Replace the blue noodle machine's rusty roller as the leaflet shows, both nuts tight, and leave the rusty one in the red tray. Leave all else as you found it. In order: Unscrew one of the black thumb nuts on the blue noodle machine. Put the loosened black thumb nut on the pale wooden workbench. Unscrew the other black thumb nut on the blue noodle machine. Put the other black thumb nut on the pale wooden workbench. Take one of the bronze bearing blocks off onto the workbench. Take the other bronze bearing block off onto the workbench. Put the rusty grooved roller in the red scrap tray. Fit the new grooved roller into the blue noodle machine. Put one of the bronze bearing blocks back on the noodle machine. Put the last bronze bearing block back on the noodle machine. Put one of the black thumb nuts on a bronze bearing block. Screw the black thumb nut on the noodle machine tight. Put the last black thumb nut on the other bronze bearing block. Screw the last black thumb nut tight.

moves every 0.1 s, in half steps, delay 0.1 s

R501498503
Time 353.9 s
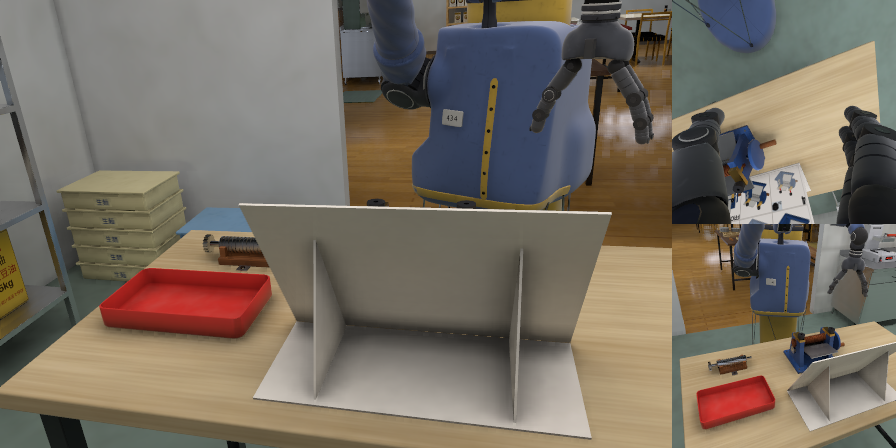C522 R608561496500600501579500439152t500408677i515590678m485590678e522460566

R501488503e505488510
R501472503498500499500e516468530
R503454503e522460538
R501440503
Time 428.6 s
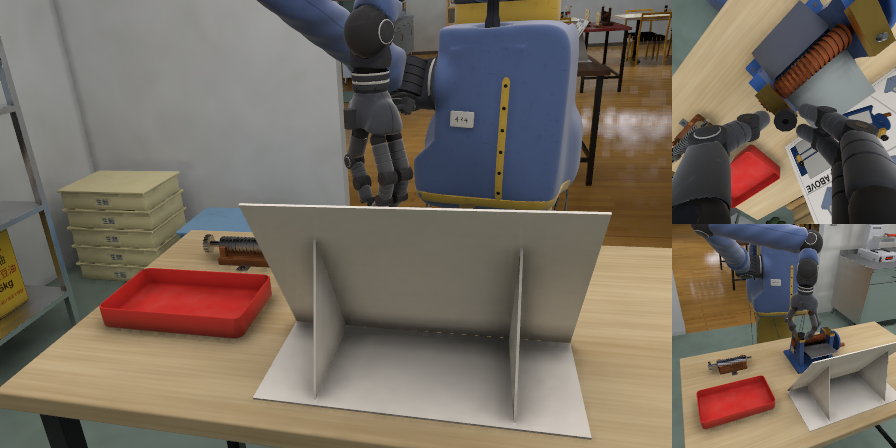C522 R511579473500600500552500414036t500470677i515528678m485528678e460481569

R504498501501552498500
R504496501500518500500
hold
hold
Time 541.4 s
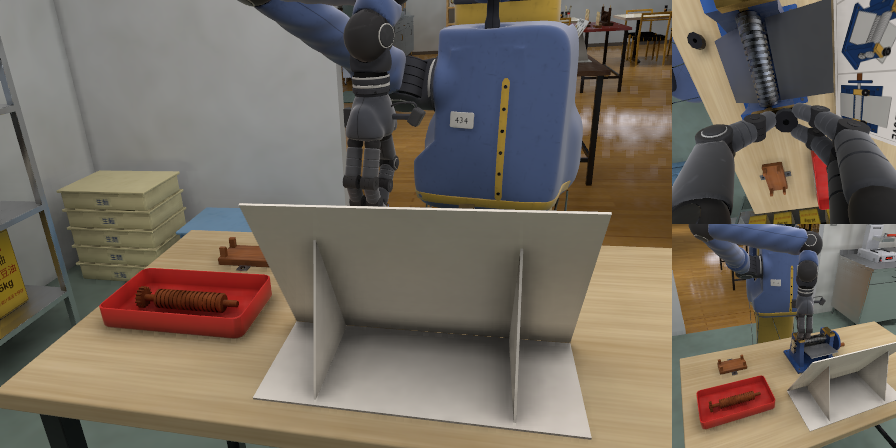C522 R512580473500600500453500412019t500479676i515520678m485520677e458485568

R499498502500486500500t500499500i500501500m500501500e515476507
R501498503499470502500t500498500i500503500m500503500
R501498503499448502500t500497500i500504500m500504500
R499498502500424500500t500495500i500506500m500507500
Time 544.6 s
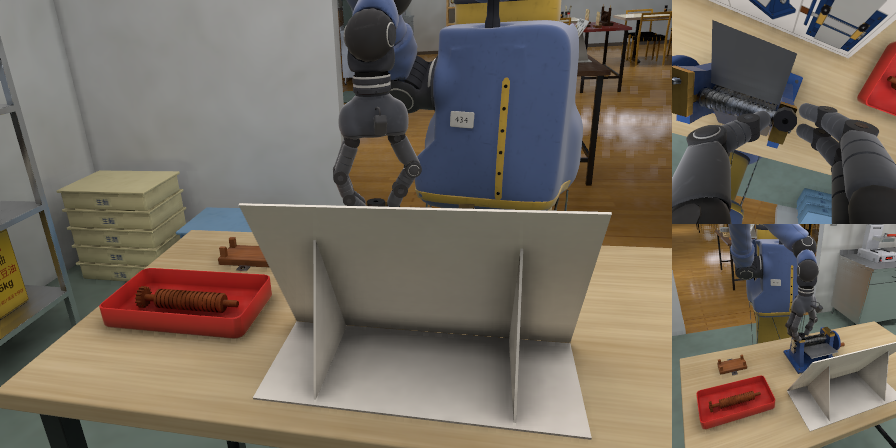C522 R512581473500600500401500488036t500470676i515529678m485529678e499446580

R504496501500494500500
hold
Ri500499500m500499500
Rt500509500i500491500m500490500
Rt500511500i500488500m500488500
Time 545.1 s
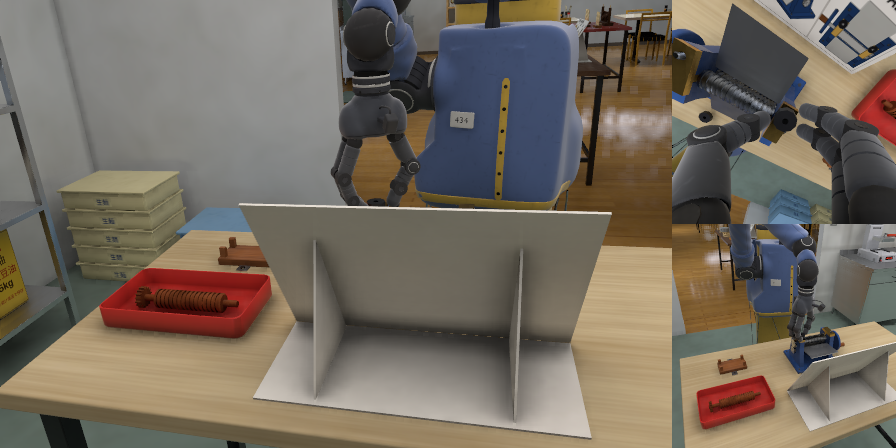C522 R512580473500600500403500475036t500470676i515529678m485529678e499446580

Rt500502499i500498499m500497499
Rt500509496i500494497m500494497
Rt500519491i500486494m500487494
Rt500525489i500481493m500482493
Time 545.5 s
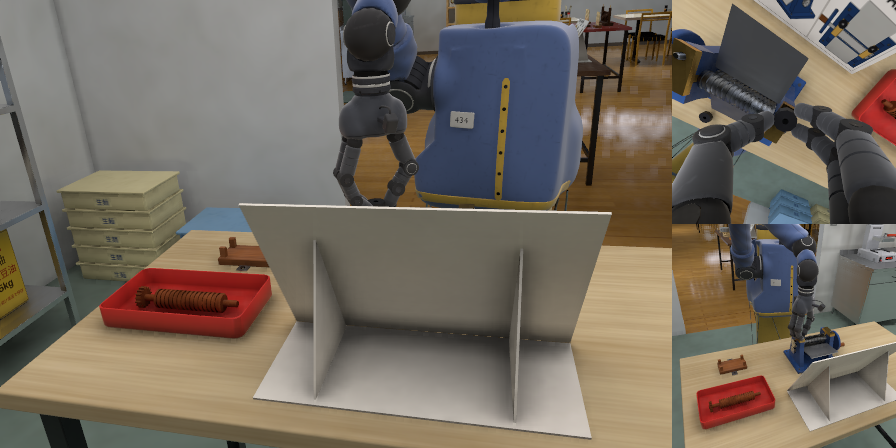C522 R512580473500600500403500475024t500476676i515522678m485521678e499446580

R502496501500514500500t500523490i500483494e475514492
R502496501500538500500t500524490i500483494m500483494e443532487
R500496500500564500500i500482494e436540484
R500496500500586500500
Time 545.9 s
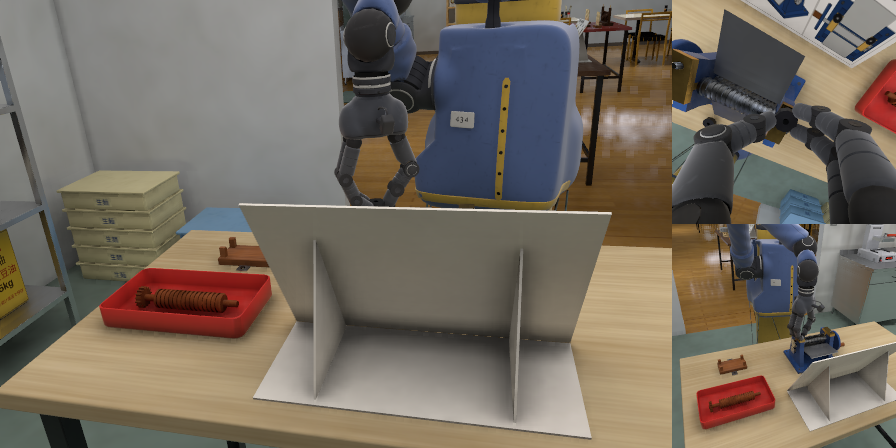C522 R512581473500600500401500488018t500479675i515520677m485519677e493449579

R503496499500598500500i500483494
R502498501500602500500
R500498500500602500500
R500498500502600501500e469532484
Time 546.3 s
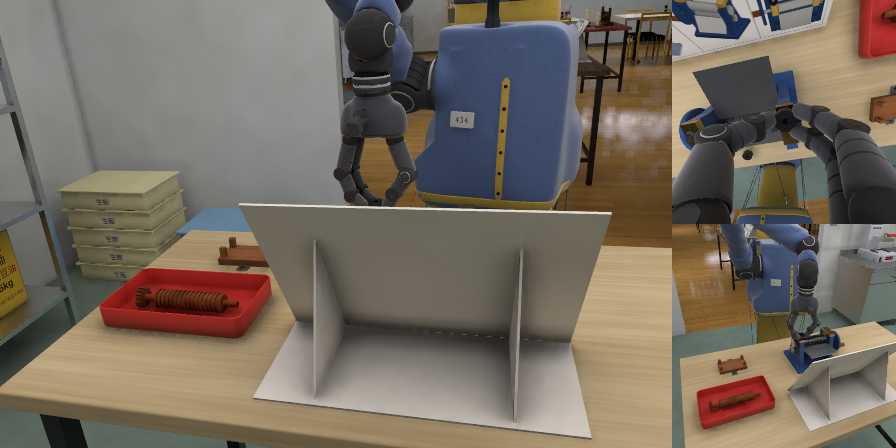C522 R512581472500600500412500548018t500479675i515520677m485519677e482456578

R500498500501600498500
R499498502500600500500e469532486
R499498502500600500500
R499498502500600500500e473532485
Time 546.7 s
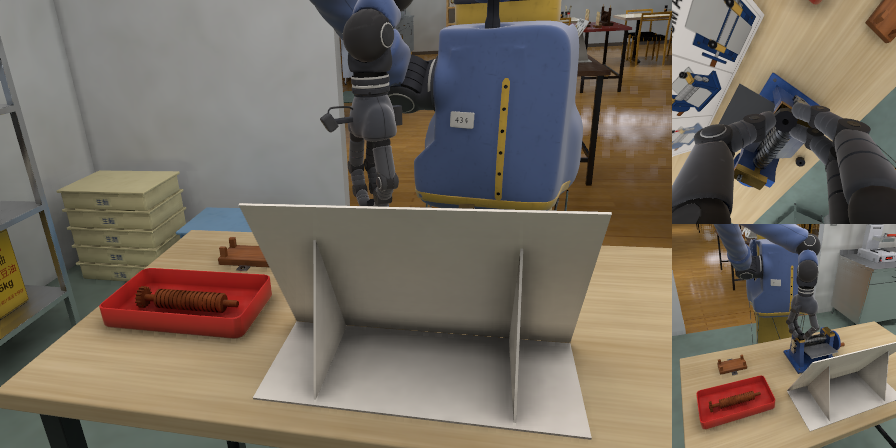C522 R512581472500600500480500598018t500478676i515519677m485519677e475462575

R499498502501598498500
R501498503501596498500e477530487
R501498504502596501500
R501498504502596501500
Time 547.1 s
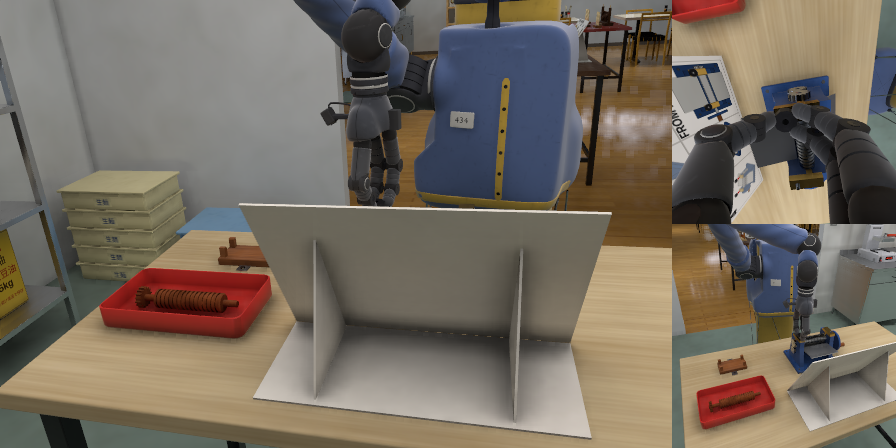C522 R511581472501600500545500589018t500479676i515519677m485519677e469469574

R501498504500594500500e478530489
R501498504500596500500
R503498505500596500500e483526488
R503498505500594500500
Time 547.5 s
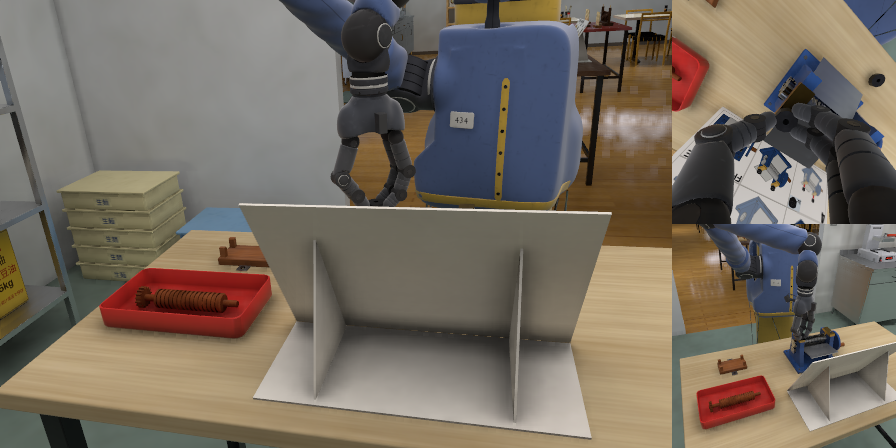C522 R511581472500600500597500526018t500479675i515520677m485519677e464475572

R503500503500596500500
R503500503502596501500e487526488
R503500503502596501500
R505500504500596500500e488524490
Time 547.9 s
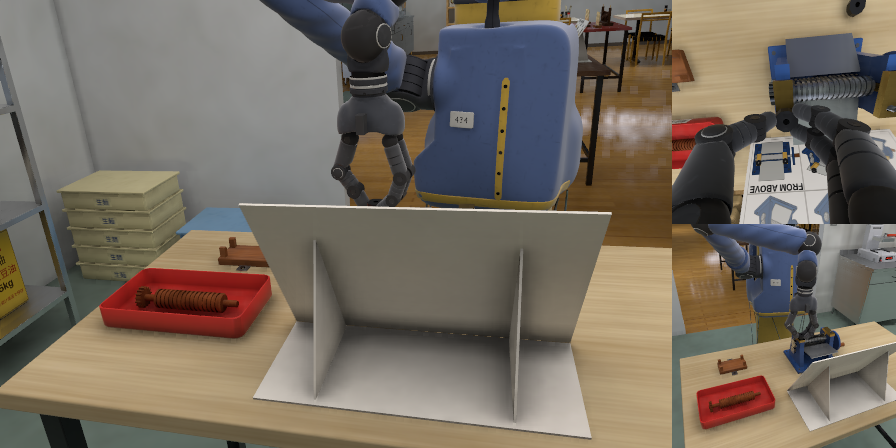C522 R511581473500600500589500454018t500480675i515520677m485520677e460480570

R503500503500594500500e492518493
R504498501500584500500e508490500
R504498501500572500500e526462510
R504498501500560500500e532456512
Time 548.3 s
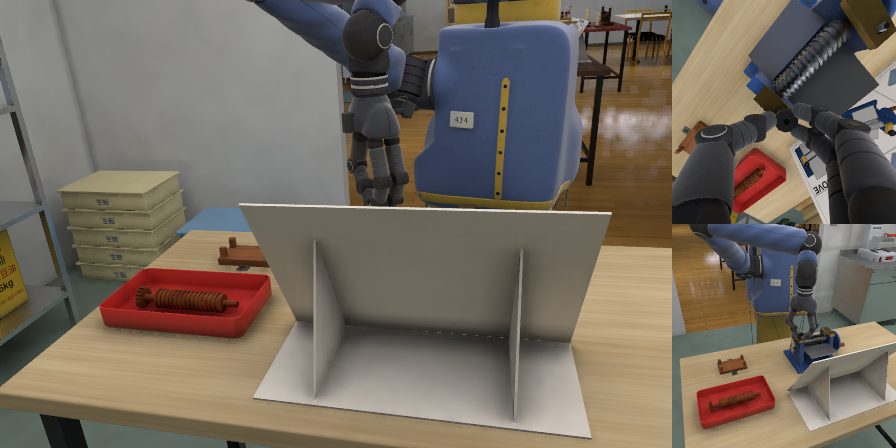C522 R511581473500600500546500411018t500479675i515520677m485520677e459481569

R502498501500546500500i500482493m500481493e528462511
R502498501500526500500
hold
hold
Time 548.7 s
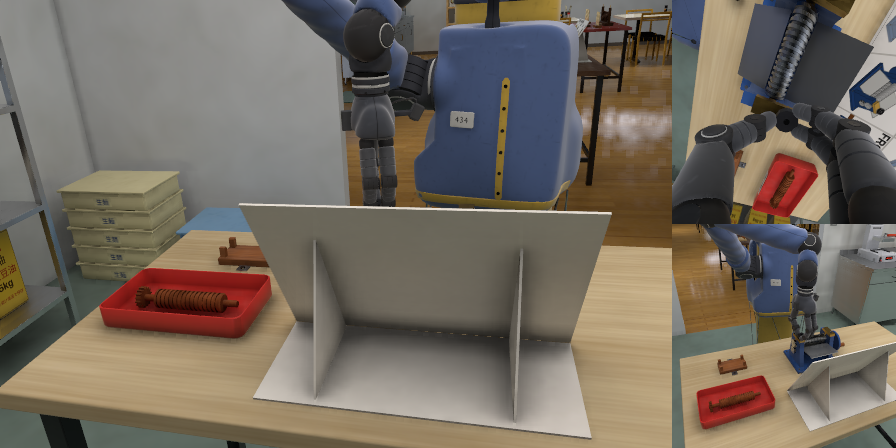C522 R512581473500600500509500400019t500479675i515520677m485521678e465473572

R502498501500528500500e499506496
R502498501500554500500
R503498499500570500500e496510492
R500498500500574500500i500483493m500479491e507494498
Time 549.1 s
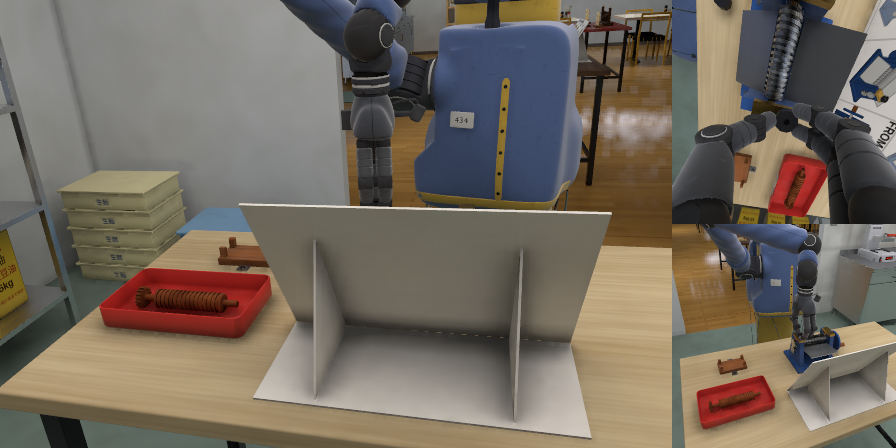C522 R512581473500600500490500401019t500479676i515520677m485522678e464474572

R497498501500550500500i500487494m500477491
R495498503500522500500
Ri500490496m500475491
hold
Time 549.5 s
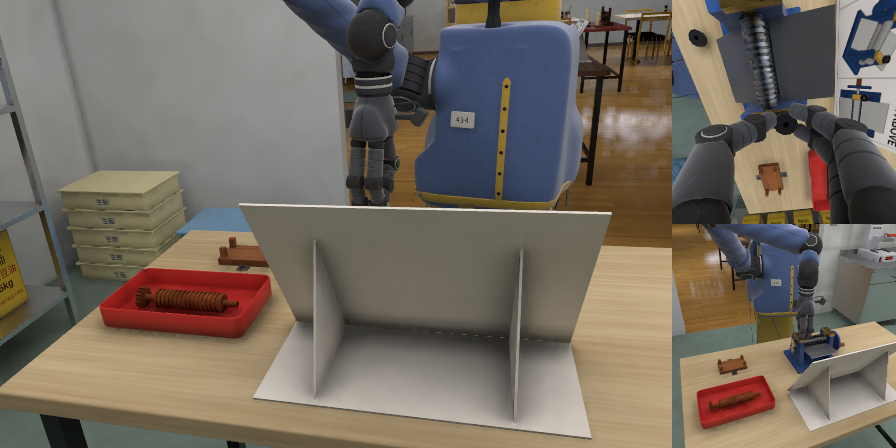C522 R513581472500600500457500410018t500479675i515515676m485523678e465473572

Rt500517493i500492497m500481494
Rt500506498i500497499m500493498
Rt500499500i500501500m500501500
Rt500498500i500502500m500502500
Rt500497500i500503500m500504500
